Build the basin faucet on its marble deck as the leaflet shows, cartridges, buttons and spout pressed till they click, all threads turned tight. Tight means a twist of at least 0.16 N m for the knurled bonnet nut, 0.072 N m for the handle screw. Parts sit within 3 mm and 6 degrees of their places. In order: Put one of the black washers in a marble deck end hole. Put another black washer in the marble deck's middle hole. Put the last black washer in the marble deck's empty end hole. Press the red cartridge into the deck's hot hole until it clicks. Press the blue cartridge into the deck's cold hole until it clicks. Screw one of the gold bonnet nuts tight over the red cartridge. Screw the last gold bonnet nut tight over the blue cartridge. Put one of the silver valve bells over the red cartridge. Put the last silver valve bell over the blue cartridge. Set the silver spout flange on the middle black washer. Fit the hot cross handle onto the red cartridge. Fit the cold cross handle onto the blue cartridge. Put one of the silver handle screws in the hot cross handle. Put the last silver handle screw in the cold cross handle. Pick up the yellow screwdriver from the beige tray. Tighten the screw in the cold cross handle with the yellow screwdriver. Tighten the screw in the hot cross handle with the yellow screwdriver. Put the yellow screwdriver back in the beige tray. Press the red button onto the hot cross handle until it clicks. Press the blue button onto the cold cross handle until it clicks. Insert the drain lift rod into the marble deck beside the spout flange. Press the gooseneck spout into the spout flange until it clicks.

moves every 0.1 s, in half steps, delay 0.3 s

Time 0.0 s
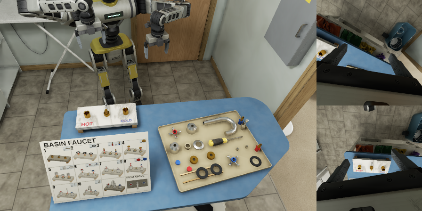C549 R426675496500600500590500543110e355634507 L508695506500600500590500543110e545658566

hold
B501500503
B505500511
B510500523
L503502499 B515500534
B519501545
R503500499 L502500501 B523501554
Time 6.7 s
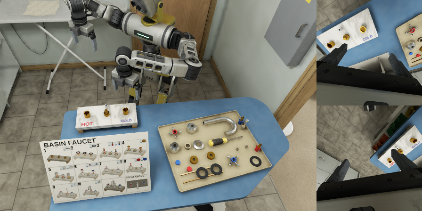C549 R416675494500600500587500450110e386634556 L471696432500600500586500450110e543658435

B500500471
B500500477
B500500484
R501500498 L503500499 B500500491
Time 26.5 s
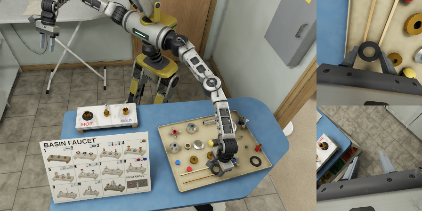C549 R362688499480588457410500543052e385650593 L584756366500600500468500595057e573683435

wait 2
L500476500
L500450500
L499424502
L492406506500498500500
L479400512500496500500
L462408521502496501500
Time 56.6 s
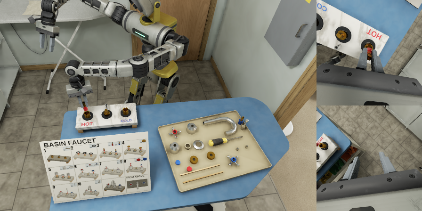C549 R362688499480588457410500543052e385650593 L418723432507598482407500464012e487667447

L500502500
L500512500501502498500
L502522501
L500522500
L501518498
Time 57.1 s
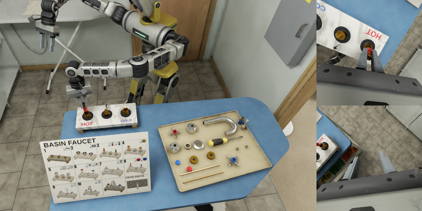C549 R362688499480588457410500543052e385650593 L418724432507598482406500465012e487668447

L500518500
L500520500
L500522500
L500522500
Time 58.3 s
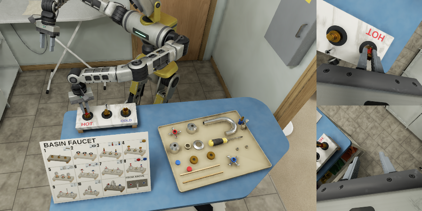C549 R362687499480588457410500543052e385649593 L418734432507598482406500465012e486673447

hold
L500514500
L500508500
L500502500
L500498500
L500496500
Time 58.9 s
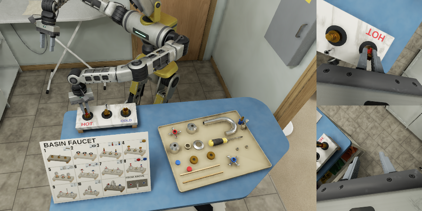C549 R362687499480588457410500543052e385650593 L418735432507598481406500465012e486674447

hold
hold
L500496500500500500515
hold
hold
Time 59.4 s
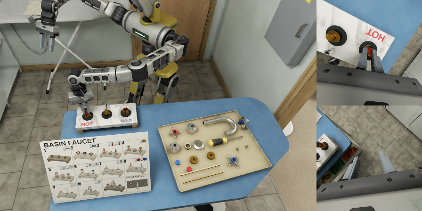C549 R362688499480588457410500543052e385650593 L418735432508598482406501465012e486674447

hold
L500490500
L500466500
L507440498
L520420496
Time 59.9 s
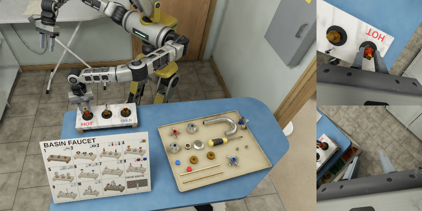C549 R362688499480588457410500543052e385649593 L418734432508598482406501465027e486673447

L545428490502500501500
L578462481
L599492475502498501500
L605504473504498501500
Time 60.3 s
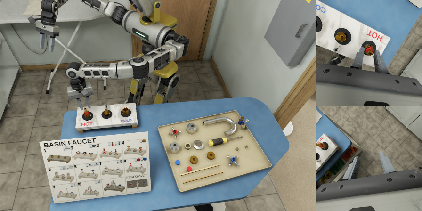C549 R362688499480588457410500543052e385650593 L420722431508598482406501465027e488667446

L607510476504498501500
L607512476504498499500
L607512476504498499500
L607512474
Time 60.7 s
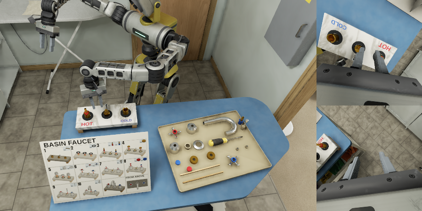C549 R362688499480588457410500543052e385650593 L437718428507598483406500465027e508663433

L607514474504498499500
L607512476
L605512475504498501500e609506506
L605512475
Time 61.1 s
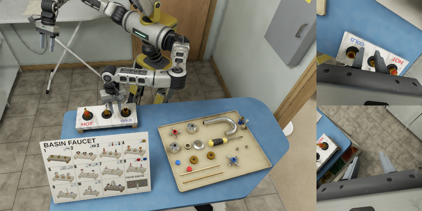C549 R362688499480588457410500543052e385650593 L463720422506599485407500464027e532665427

L606510478504498499500
L607510482
L606510486502498501500
L607510489502498501500
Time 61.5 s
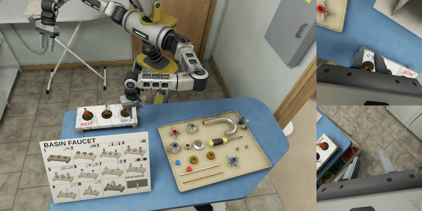C549 R362688499480588457410500543052e385649593 L486722417505599487407500463027e555667428

L607510493504498501500
L608510497
L609510500503500499500
L608510504503498499500
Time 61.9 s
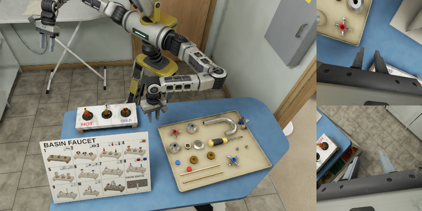C549 R362688499480588457410500543052e385649593 L509724414504599489408500461027e577671437

L606510509504498501500e566522581
L606508511e559526582
L606508516502498501500e552526586
L607510520503498499500
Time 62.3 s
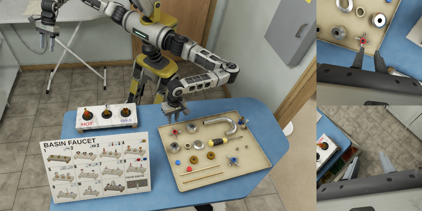C549 R362688499480588457410500543052e385649593 L530726415504600492408500461027e595675452

L606510524504498499500
L606510524
L604508521502500501500e523514583
L606508522502498501500e515516576
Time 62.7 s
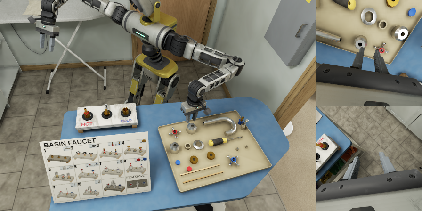C549 R362687499480588457410500543052e385649593 L556728419502600494408500460027e606680472

L606508524502498501500e510514573
L606510524502498501500
L604510523504498501500
L604508523e501500542
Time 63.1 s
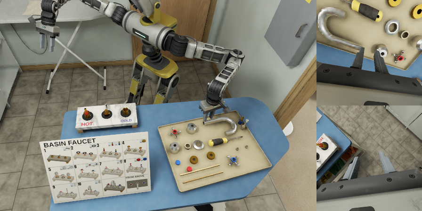C549 R362688499480588457410500543052e385650593 L579730424502600496409500459027e611683490

L606508524503500499500e500502534
L606510524503500499500e500498527
L602508523502498501500e500496521
L598508522502498501500e499500508
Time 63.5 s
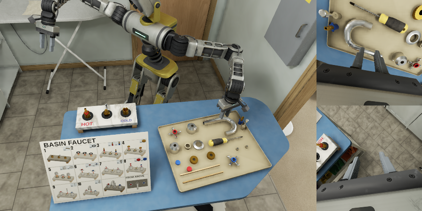C549 R362688499480588457410500543052e385650593 L601732430500600498409499458027e612683502

L580510518
L551516510
L525516506501500498500
hold
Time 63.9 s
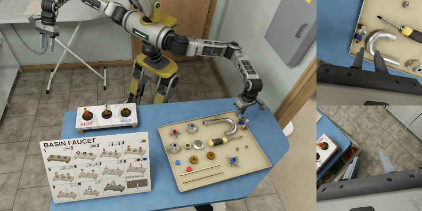C549 R362688499480588457410500543052e385650593 L624734435500600499410499457027e612683507

hold
hold
L498520499
L497540501
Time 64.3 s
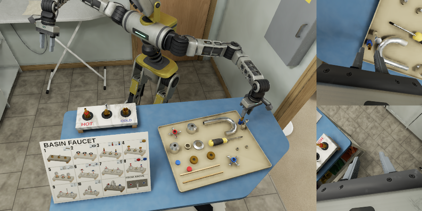C549 R362688499480588457410500543052e385650593 L631737437500600500410500457027e612683507

L497550501
L497550501e497524495
L500540500
L500528500500500500500
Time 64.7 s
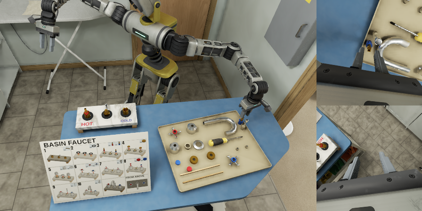C549 R362688499480588457410500543052e385650593 L631741437500600500410500457027e611685507

L500514500
hold
hold
L500498500500500500481
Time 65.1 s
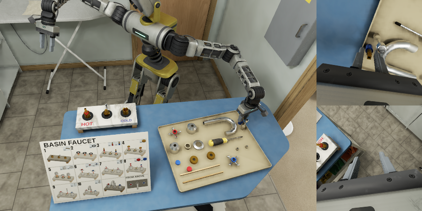C549 R362688499480588457410500543052e385650593 L631750438500600500410500457027e611688507

hold
hold
hold
hold
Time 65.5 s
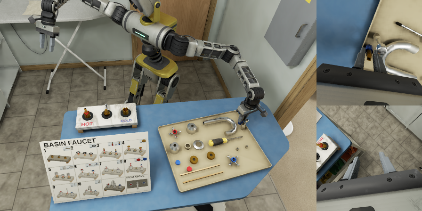C549 R362688499480588457410500543052e385650593 L631750437500600500410500457012e611688506

hold
L498478499
L494454498
L475436492500502500500
L451432482e503484490
L427450472502504501500e502494482
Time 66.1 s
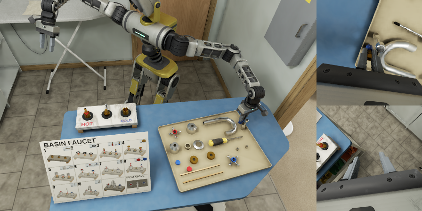C549 R362688499480588457410500543052e385650593 L630747437500600500410500457012e611687507

L410474466500506500500
L400488463500506500500
L400492463499506502500e499500458
L400492463501506503500e497504451
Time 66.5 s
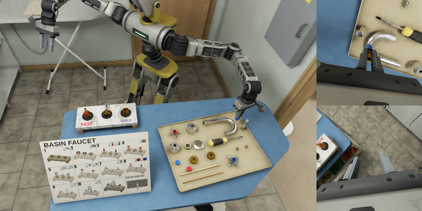C549 R362688499480588457410500543052e385650593 L618735433501600500409501459012e612684505

L400490463500506500500e495498444
L400490465500506500500e493494439
L399490467500506500500e489494436
L398490471499506502500e486492434
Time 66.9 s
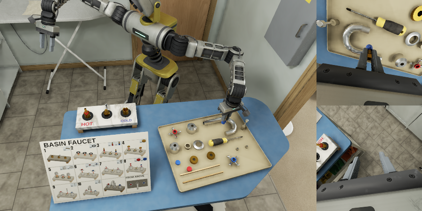C549 R362687499480588457410500543052e385649593 L597733424500600500407500463012e612683496

L396490477499508502500e482488433
L396490483500508500500e479488434
L396490489500506500500e470490429
L394490497499506502500
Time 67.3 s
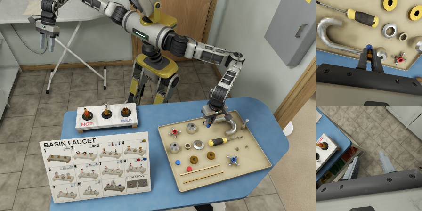C549 R362688499480588457410500543052e385650593 L575731417500600500405500468012e610682482

L394490503499506502500
L396492510500506500500
L396490515500506500500
L396490521501506503500
